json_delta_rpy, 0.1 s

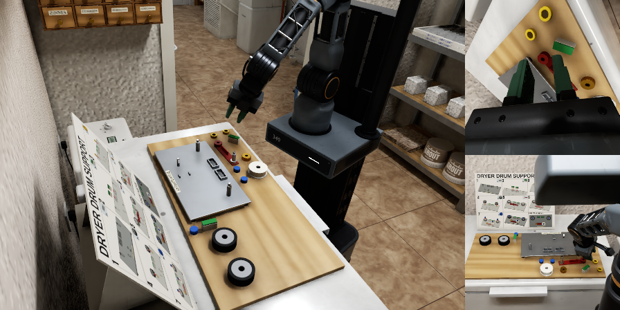R 374 -76 117, 14 -38 -91, -65 66 -38, 28. Camera 1056 629 657, -57 -58 -58, -74 67 6

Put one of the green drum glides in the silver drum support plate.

{"arm": {"position": {"x": 0.0, "y": -0.7, "z": -2.1}, "rotation": {"roll": -2.3, "pitch": 2.7, "yaw": 6.3}}}
